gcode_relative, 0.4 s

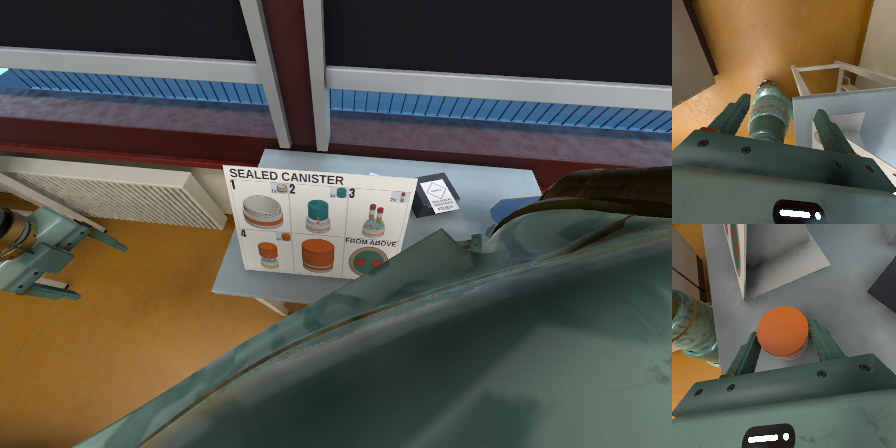R 124 -386 908, 53 52 -67, 70 -72 -1, 65. L 420 281 1082, 1 0 -100, 57 -82 0, 89. Base. Camera 88 -33 1477, 42 -25 -87, -50 -86 0

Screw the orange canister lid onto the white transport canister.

T1 G91 G1 X-0.8 Y-0.5 Z1.4 A-0.2 B0.0 C-0.1 S78.5
